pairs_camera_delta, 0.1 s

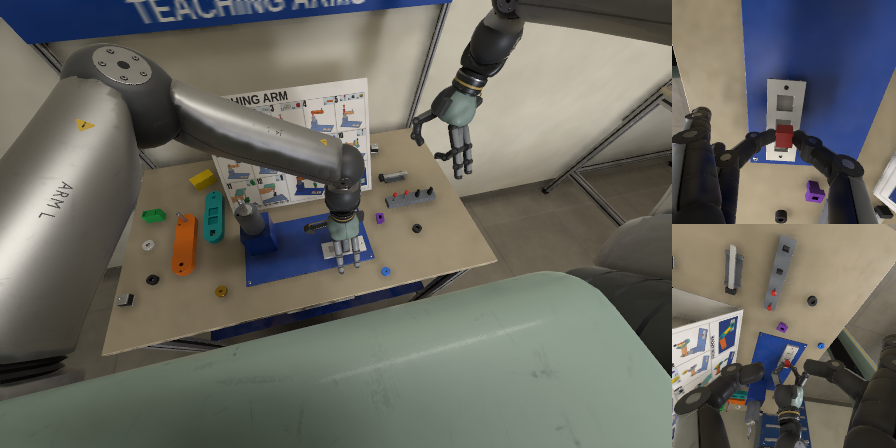R 228 -181 589, -22 63 75, 60 69 -40, 40, tips 0 -30 129, 23 103 129, 0 28 131, -23 102 129. L 18 48 681, 2 50 87, -22 -84 49, 14, tips 0 17 145, 23 -86 142, 0 -15 146, -23 -78 145. Base. Camera 1489, 0 -50 -86

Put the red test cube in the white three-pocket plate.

R: position x=+0 y=+0 z=+0 grip=+1 thumb thumb_x=+0 thumb_y=+0 thumb_z=+0 index index_x=+0 index_y=+1 index_z=-1 middle middle_x=+0 middle_y=+0 middle_z=+0 ring ring_x=+0 ring_y=+0 ring_z=+0 | L: position x=+0 y=+1 z=+0 rotation rx=+0.4 ry=-0.6 rz=+1.0 grip=-14 thumb thumb_x=+0 thumb_y=-12 thumb_z=-4 index index_x=+0 index_y=+0 index_z=+0 middle middle_x=+0 middle_y=+19 middle_z=-8 ring ring_x=+0 ring_y=+0 ring_z=+0 | base forward=+0 left=+0 turn_left=+0.0
